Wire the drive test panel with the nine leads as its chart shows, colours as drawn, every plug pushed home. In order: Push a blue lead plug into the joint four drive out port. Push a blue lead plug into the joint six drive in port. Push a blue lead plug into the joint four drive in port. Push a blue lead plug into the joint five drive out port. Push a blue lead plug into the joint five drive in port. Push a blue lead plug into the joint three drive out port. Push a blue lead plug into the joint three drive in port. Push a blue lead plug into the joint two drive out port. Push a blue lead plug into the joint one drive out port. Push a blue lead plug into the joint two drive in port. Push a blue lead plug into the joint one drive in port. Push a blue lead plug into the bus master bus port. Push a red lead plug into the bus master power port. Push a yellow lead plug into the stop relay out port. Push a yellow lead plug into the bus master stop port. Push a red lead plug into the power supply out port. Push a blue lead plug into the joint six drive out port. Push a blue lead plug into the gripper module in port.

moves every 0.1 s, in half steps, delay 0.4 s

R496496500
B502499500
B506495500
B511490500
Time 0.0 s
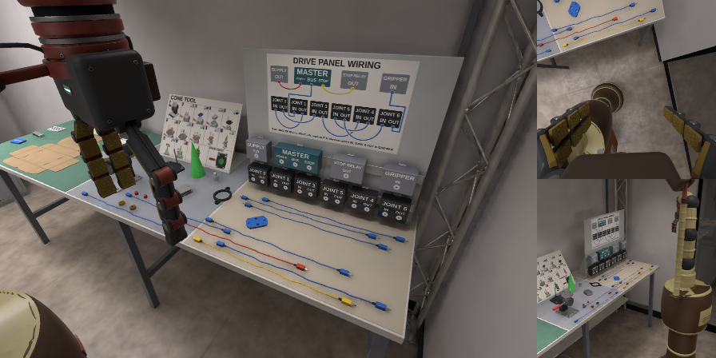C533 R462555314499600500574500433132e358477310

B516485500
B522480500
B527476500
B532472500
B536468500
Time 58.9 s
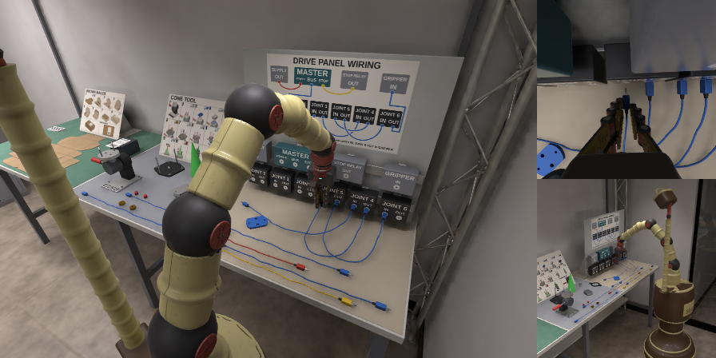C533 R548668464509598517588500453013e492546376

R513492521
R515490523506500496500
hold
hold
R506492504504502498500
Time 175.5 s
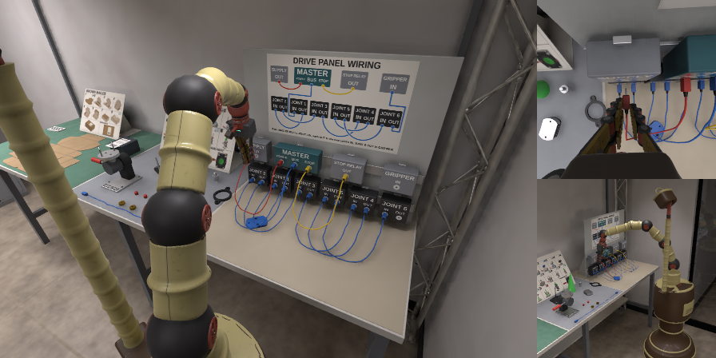C533 R478637499509598517588500453013e462543385

hold
R502496500
R504494504
R507494508
R509496513
R509498513
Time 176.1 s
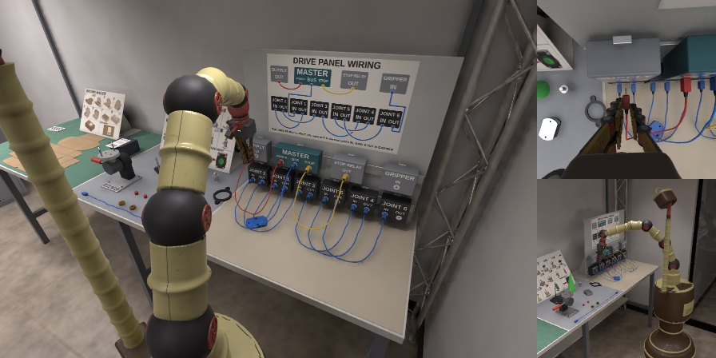C533 R478637499509598517588500453013e462544385

R509498515
R509494515
R511494517502500498500
R513494521504500496500
R515492523506500496500
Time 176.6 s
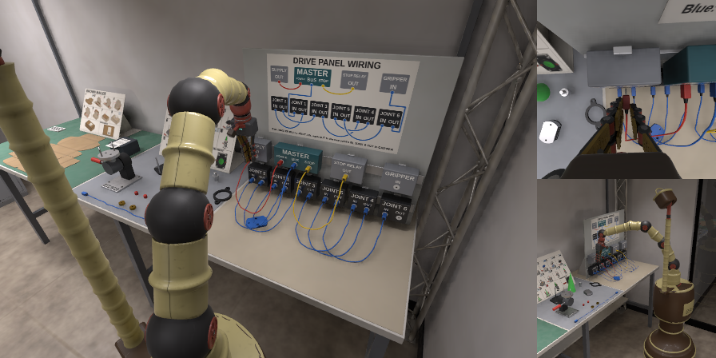C533 R479636503509598517588500453013e463546388

R513492519
R509492513
R504494504506500498500
R500496496504500500500
R498496494
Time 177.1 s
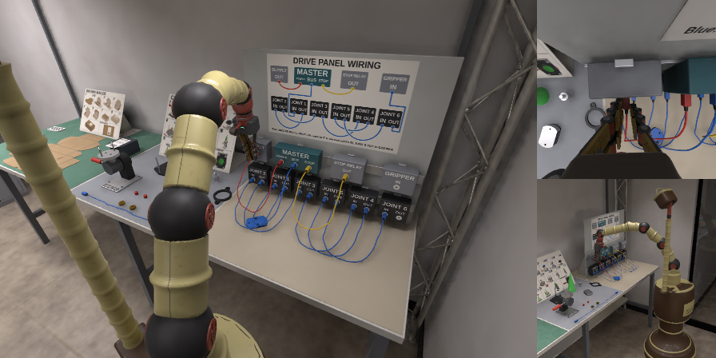C533 R481636506509598516588499453013e464549392

hold
hold
R500496494500502498511
hold
hold
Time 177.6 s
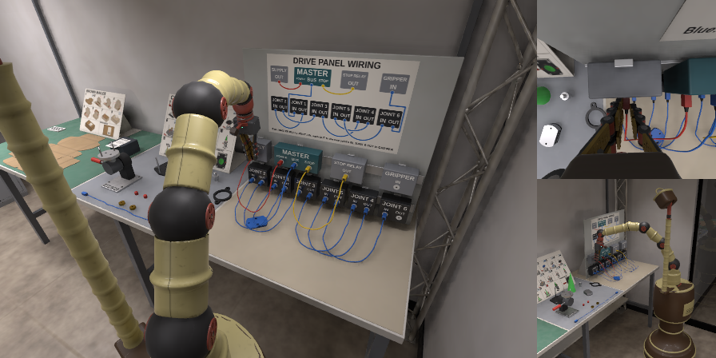C533 R481636506508598517589501454013e464548391

R500496494500500500500
hold
hold
hold
hold
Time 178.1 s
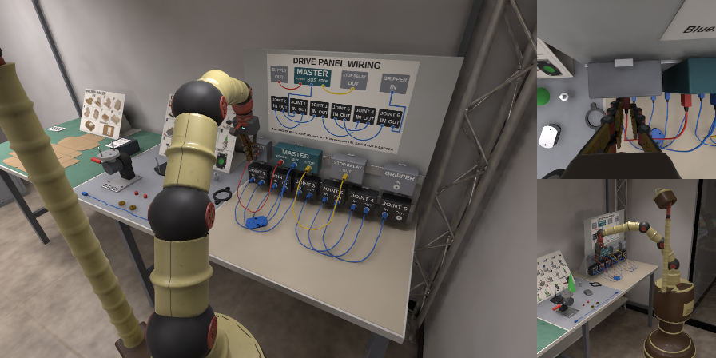C533 R481637506509598517588500453014e464547390

R497488492
R493476484
R482466471500502500500
R467460458500506500500
R445472448500514500500
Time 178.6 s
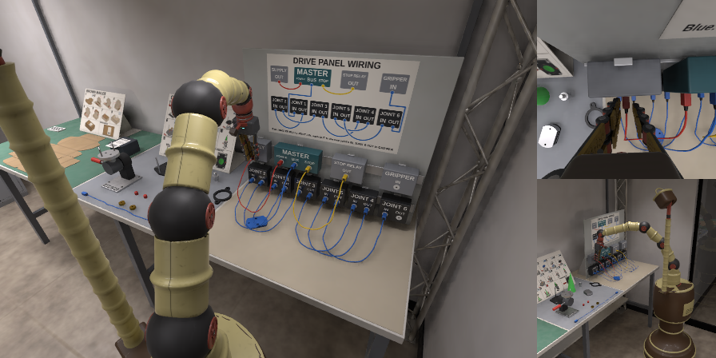C533 R481637505509598517588500453024e464547390

R425494445500522500500
R413518444500534502500
R411532444500546502500
R411538444498554502500
R412540442498558502500
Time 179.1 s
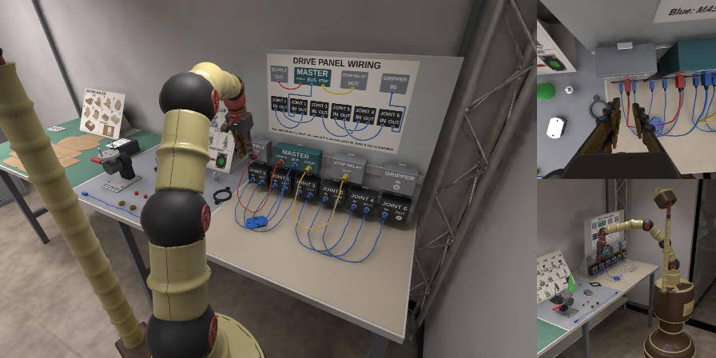C533 R474630497510598517586500449024e460541382

R412542442500558502500
R412542442500558502500
R413542444500558502500
R413544444498560502500
R411544444498560502500
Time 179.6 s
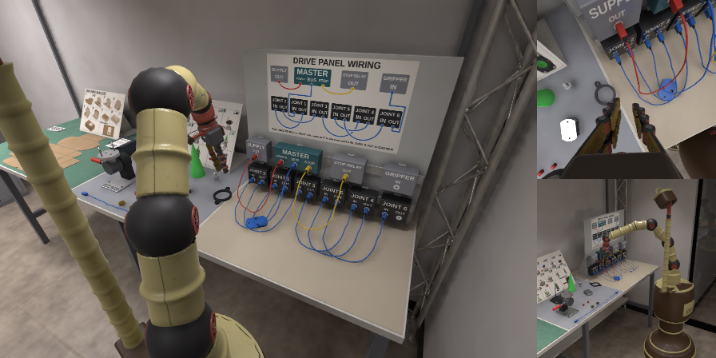C533 R450639483516598511557500418024e450538375

R411544444500560502500
R414546442500558502500
R413544444500554502500
R419544449500548502500
R429544455500540502500
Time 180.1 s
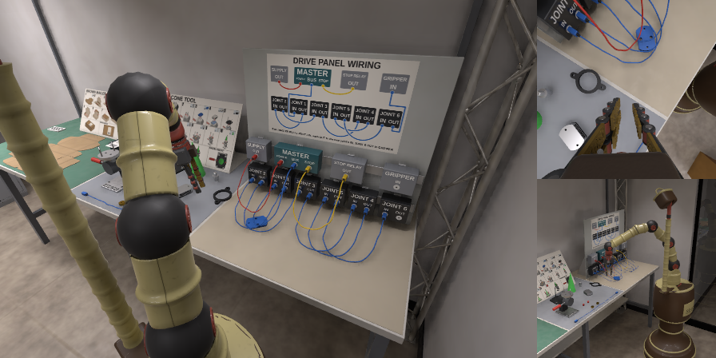C533 R427651468520598501506500400024e440540375

R444542464500528502500
R460540473500518502500
R477536482
R491528491500502502500
R498518496
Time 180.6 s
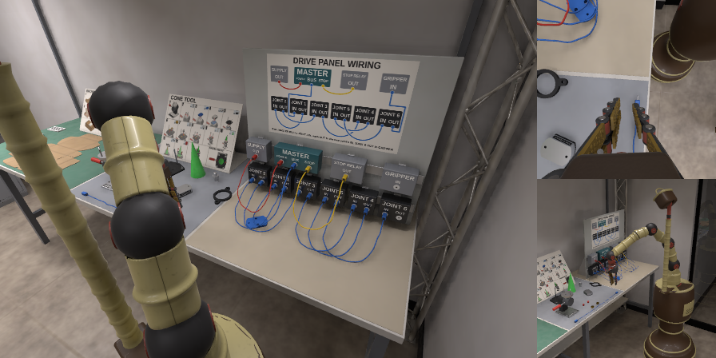C533 R405664455519598493461501408024e431544376

hold
hold
hold
hold
R502508498
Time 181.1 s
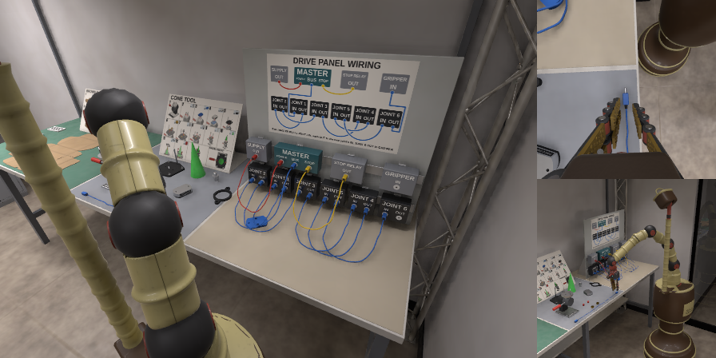C533 R399673451517598491453500412024e427547378

R504520500
R504528498
R502526498
R500520496
R500514498
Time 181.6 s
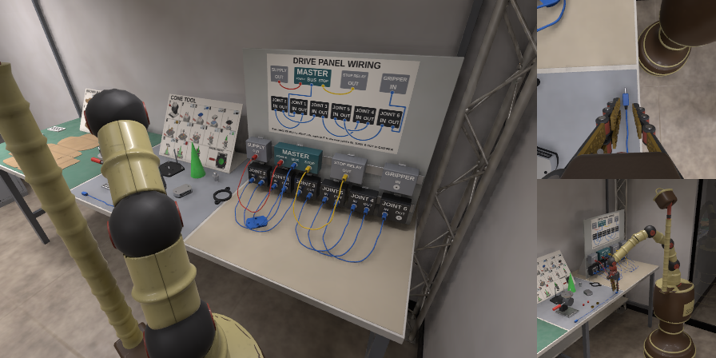C533 R399675451517598491453500411024e427548379

R500506498
hold
hold
R500496496500500500476
Re495498510
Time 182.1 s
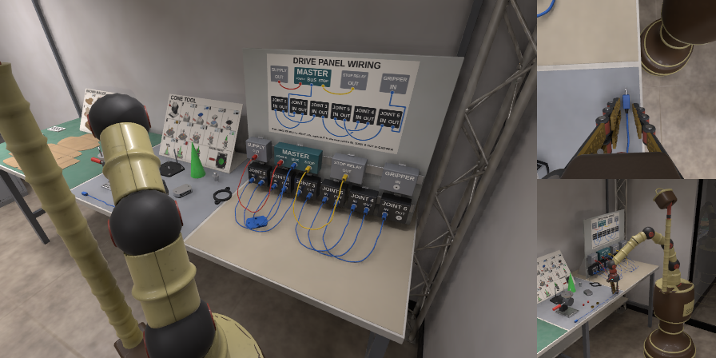C533 R399681451517598491453500411024e426551381

hold
hold
hold
hold
hold
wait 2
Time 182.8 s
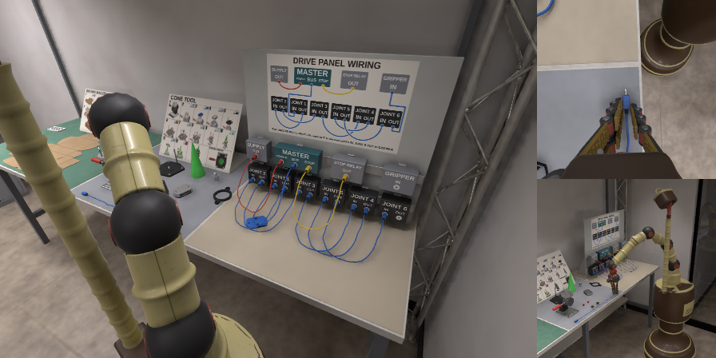C533 R399682451517598491453500411014e426550382

hold
R502482498
R506466494
R527456484
R550460469500498500500
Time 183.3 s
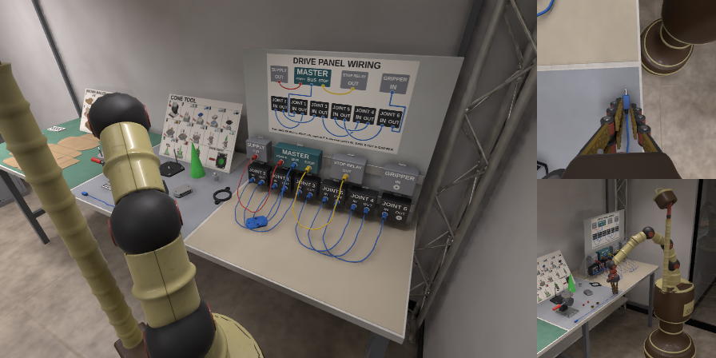C533 R399681451517598491453500411013e426550382

R573468457500496500500
R588476448500494500500
R596486444500492498500
R598490444498490498500
R596490446498488498500
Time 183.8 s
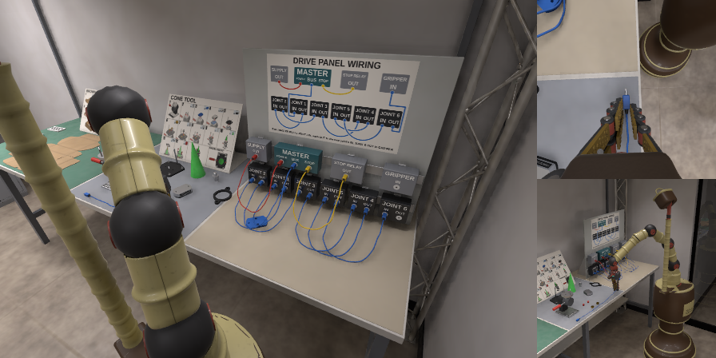C533 R405674448517598491454500411013e430545376

R598490444498484498500
R598492444500482498500
R598492444500482498500
R598490444500478496500
R598490444500476496500
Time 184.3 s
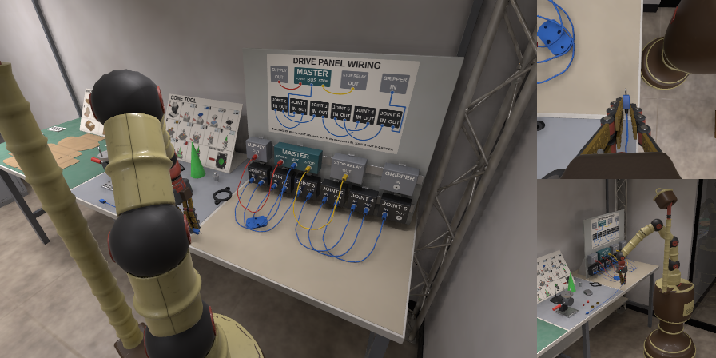C533 R430671435517598493461500408013e443536362

R598490444498474498500
R598492444498472498500
R598492446500470498500e519486451
R599490450500468496500
R603488459500464496500
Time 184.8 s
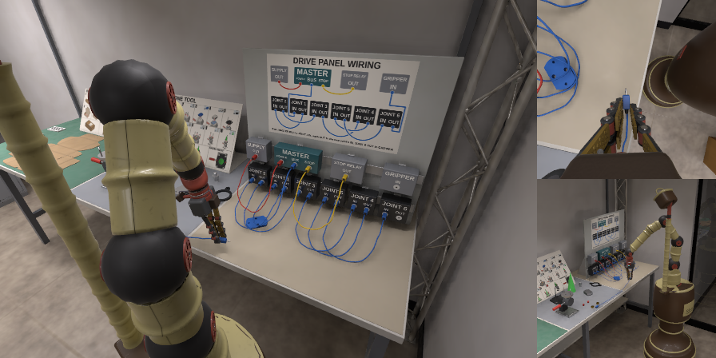C533 R456669420518598497479500402013e453530346

R606490465498462496500
R610490475498460496500
R613490485498460496500
R612490497500460496500
R612490507500460496500
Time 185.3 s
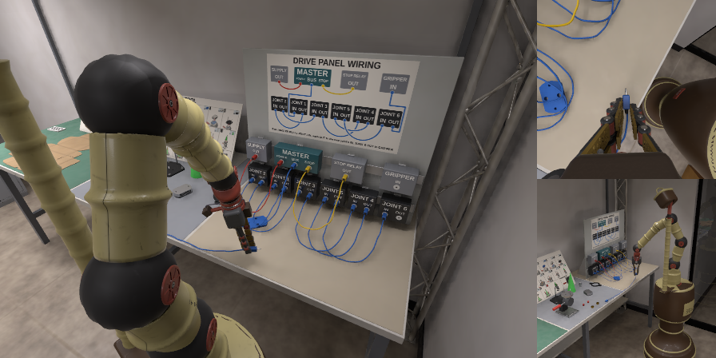C533 R482668407518598502508500400013e458527332

R611490513500460496500
R613490519500462496500
R613490521500466496500
R613490521500468498500
R611490519500470498500
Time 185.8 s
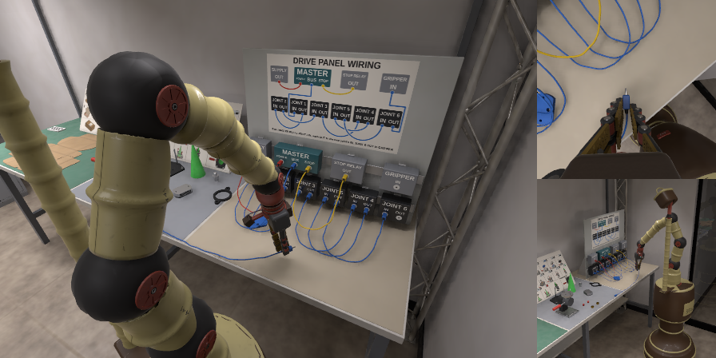C533 R511666405516598508543501410013e463527332

R611492519500472496500
R611492519500476496500
R611490521500478498500
R611490521500480498500
R611492519500480498500
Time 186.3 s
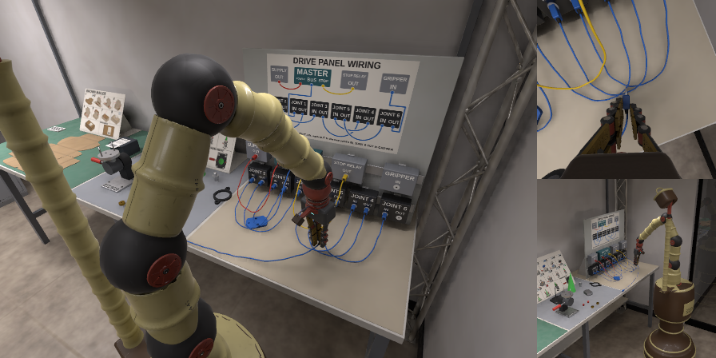C533 R541665411512598513569501428013e477529343

R609492519502484498500
R609492519502486498500
R607492521500488496500
R603494523500490496500
R593500524500494498500
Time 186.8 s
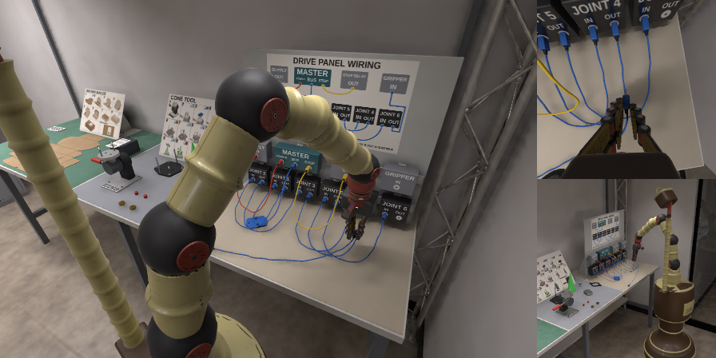C533 R570663416510598515582500443013e495536351

R579506525502496498500
R558514528
R538518529
R522516525500500498500
R511512519
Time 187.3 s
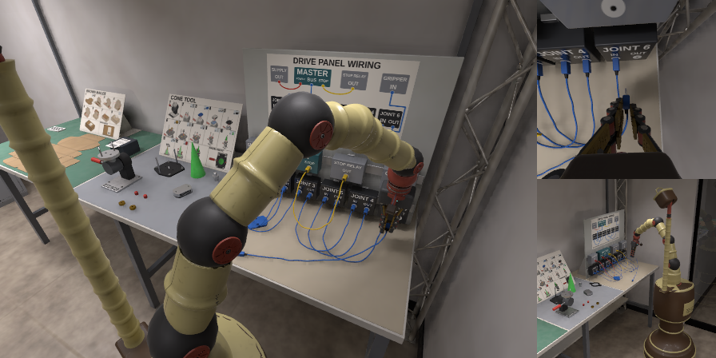C533 R598663423508598516588501452013e514547359

hold
R498498502
hold
hold
hold
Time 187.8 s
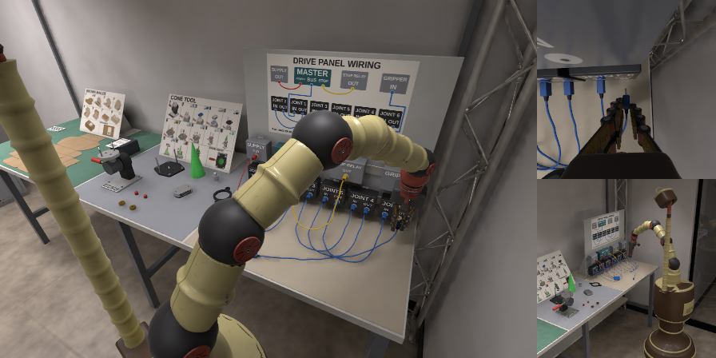C533 R609668429508598516588500453013e522556364

hold
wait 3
R498496504
R499496508
R503496512
R505496514
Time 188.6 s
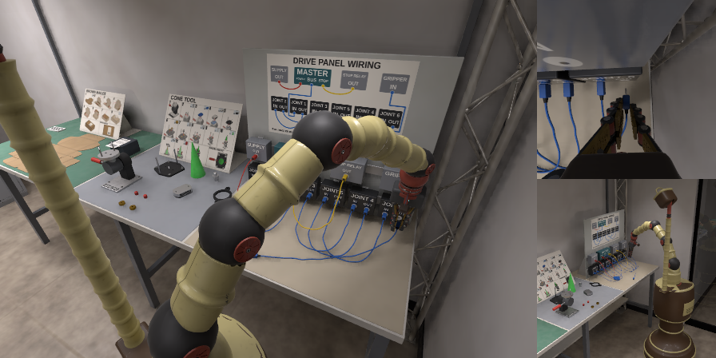C533 R609668430509598517588500453013e522556365

R507496516
R507496516
R507496516502500498500
R509492521
R510492525504500498500
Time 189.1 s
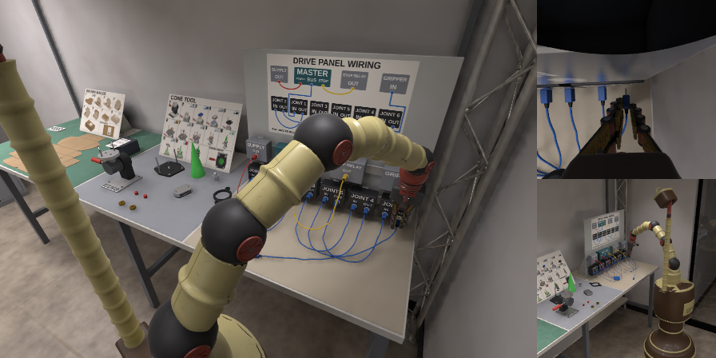C533 R610668433509598516588500453013e523558366

R512492525506500496500
R511492521
R507492514
R502492506502500496500
R496494498
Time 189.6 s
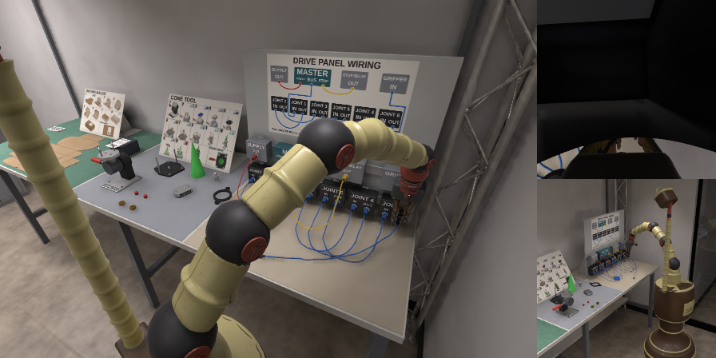C533 R612668437508598517588501453013e525561369

R496494496502500498500
hold
R496494498
hold
R496494498500500500511
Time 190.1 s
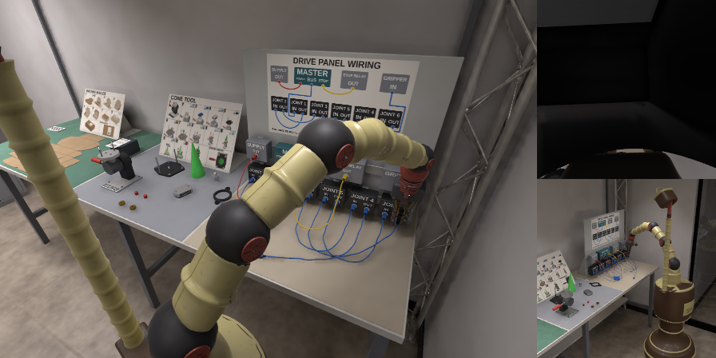C533 R612668437509598517588500453013e525561369

hold
hold
hold
hold
hold
R498496498
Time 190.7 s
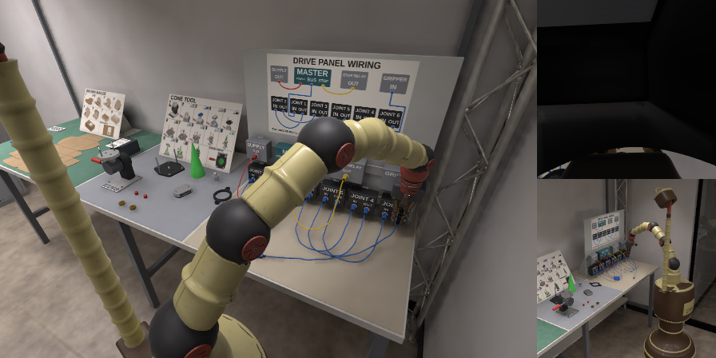C533 R612668437509598517588500453013e525560368

R493486492
R485472481
R468458472
R446454466500496500500
R422460471500486500500
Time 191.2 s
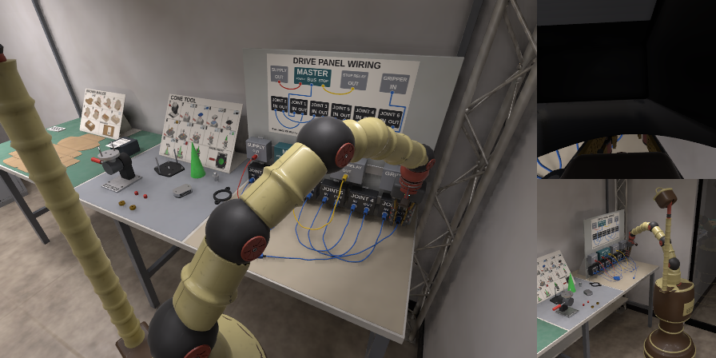C533 R612667436509598517588500453024e525560368

R403470478500472500500
R397476483498458500500
R395480485498446502500
R395482485498442502500
R393482485498440502500
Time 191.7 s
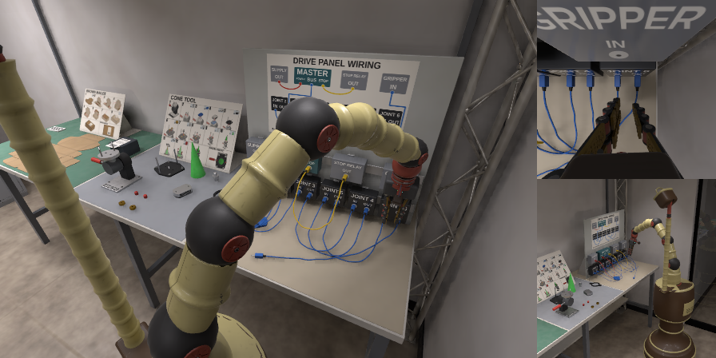C533 R598658429508598518592500460024e515549361

R391486485500440502500
R393492483500440502500
R393502483498440502500
R393506485498440502500
R393512485498440502500
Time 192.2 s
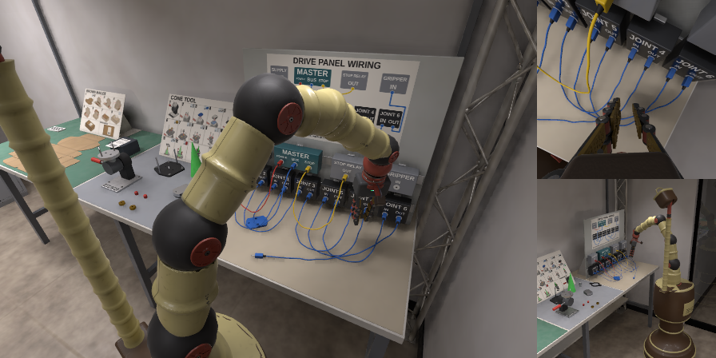C533 R571653425500598519600499508024e499538354

R395516483500440502500
R395518483500440502500
R395518483500440502500
R397520483498442502500
R397520483498442502500
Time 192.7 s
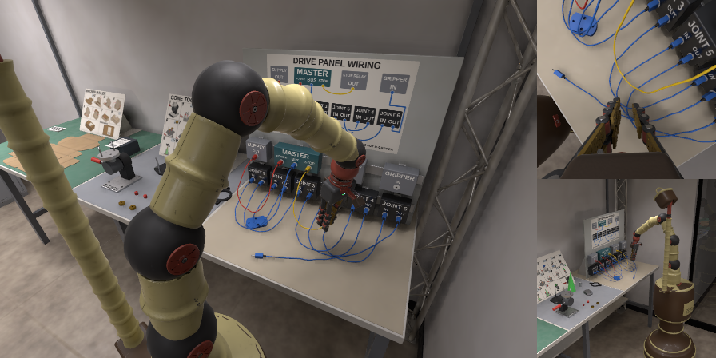C533 R542655421490598516581499558024e486532348

R397520481500440502500
R397518481500444502500
R405520484500454502500
R419524487500466502500
R441530490500480504500
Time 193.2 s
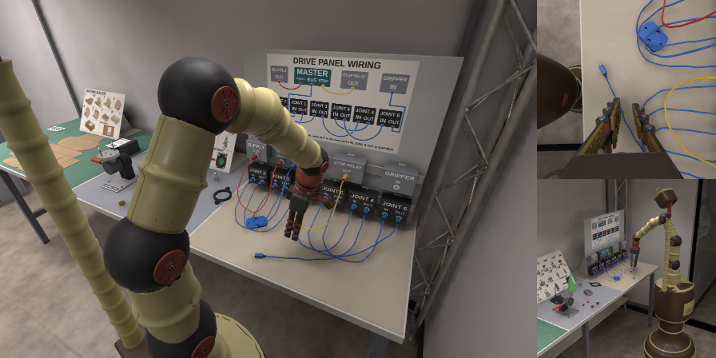C533 R515661417484598507540500592024e476530345

R460534491
R480532495
R492524495
R498512498
hold
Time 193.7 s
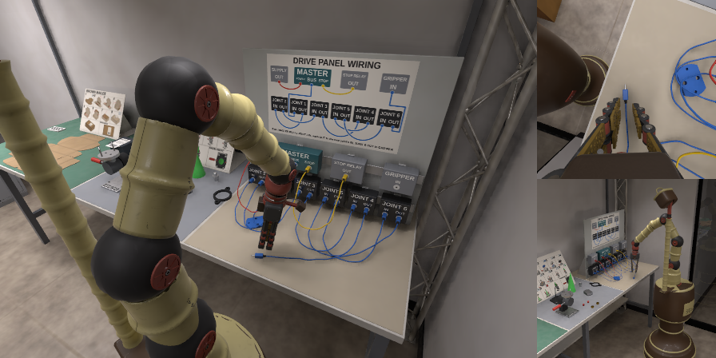C533 R494668413481598501509500600024e469530344

hold
hold
hold
hold
R502496496
hold
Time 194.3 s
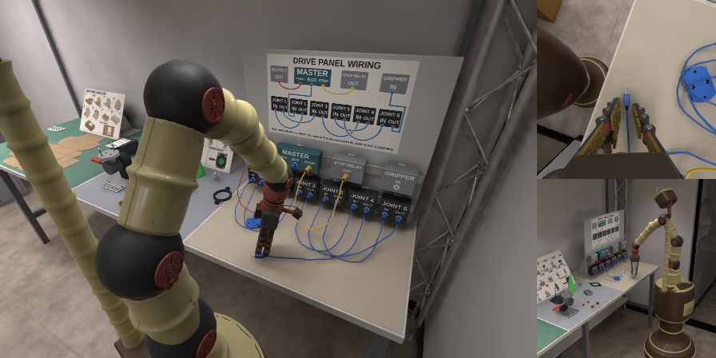C533 R492673413481598501509500600024e470531347

hold
R500498498
hold
R500500498
R500508498
R498518498500502500500
R498526498
R498528498
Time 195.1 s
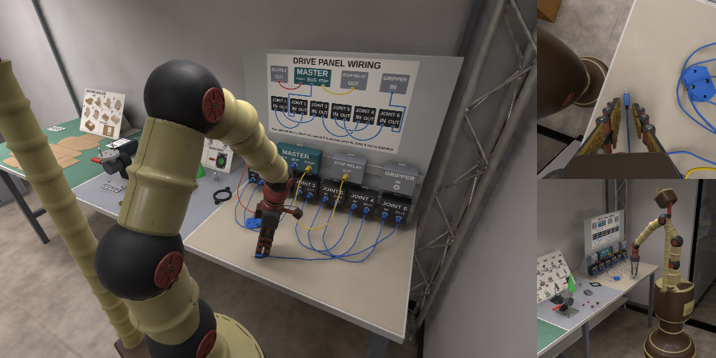C533 R492673413481598501509500600024e470531347

R500522498
R500514498
R500506498502502500500
hold
hold
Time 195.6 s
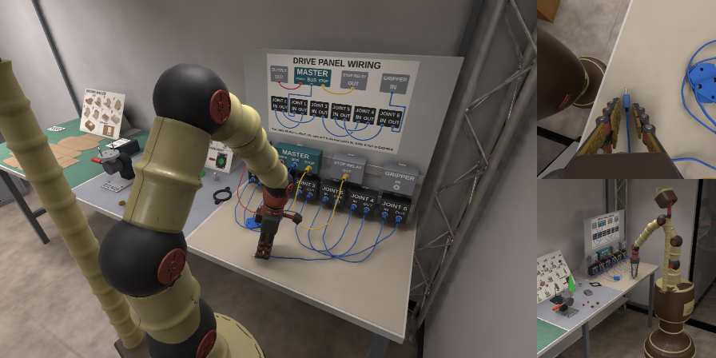C533 R492679413481598501510501600024e472533350

R500498498500500500476
hold
hold
hold
hold
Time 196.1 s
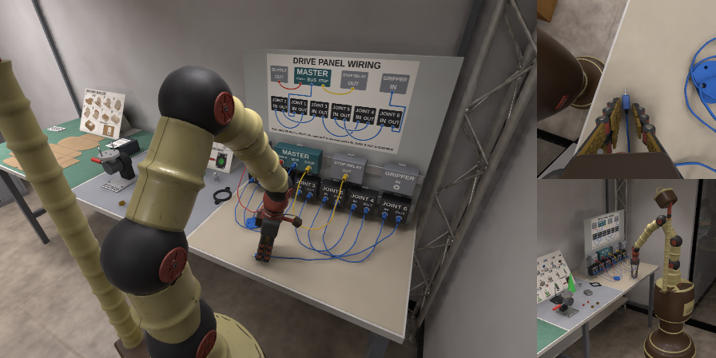C533 R492681413481598502510500599024e473534352

hold
hold
hold
hold
hold
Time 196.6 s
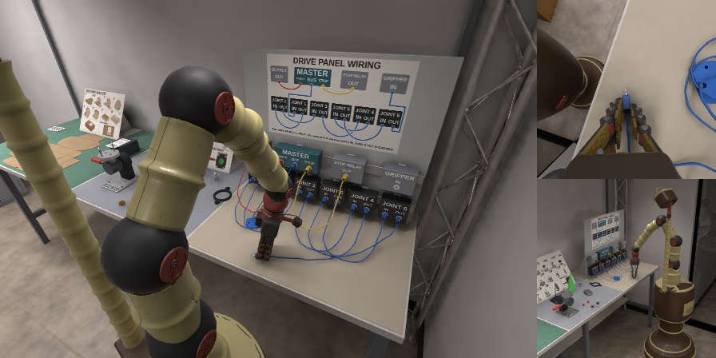C533 R492682413481598502510500599014e473534352

hold
hold
R500480496
R506464498
R526450500500506500500
R550444503500516500500
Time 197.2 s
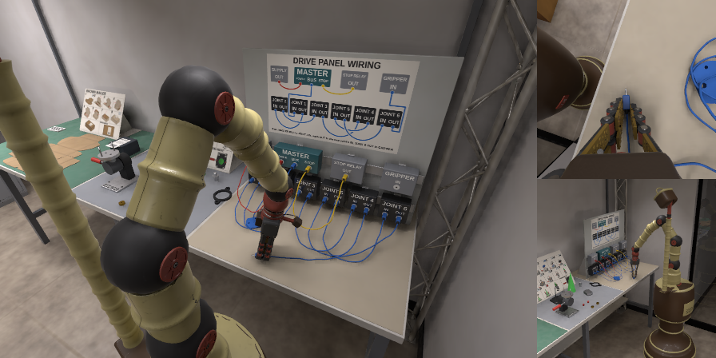C533 R492682413481598502510500599013e473534352

R576442507500532500500
R592446510498546500500
R602450511498554500500
R603454513500556498500
R604456511500558498500
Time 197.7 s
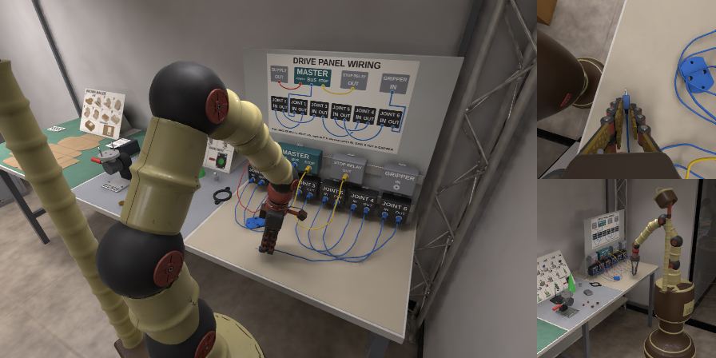C533 R497672414481598504516500599013e472531347

R604456511500560498500
R604454511500560498500
R604454511500558498500
R604456511500558498500
R605456513500558498500
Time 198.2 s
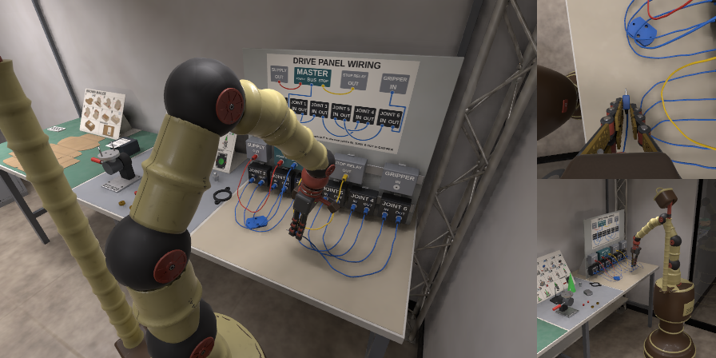C533 R523660418484598512560500580013e478531345

R605454513500558498500
R604454511500558500500
R604456511500558498500
R604456511500558498500
R601456513500558498500
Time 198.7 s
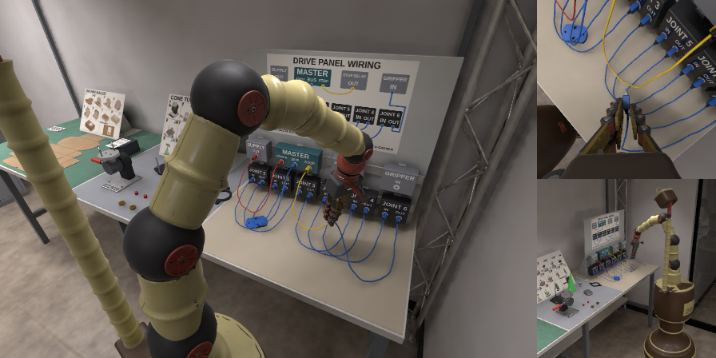C533 R552649421492598518593500537013e487532347

R599460512500558498500
R593470518500552498500
R581480521500542498500
R563496524500526498500
R544506527502512498500
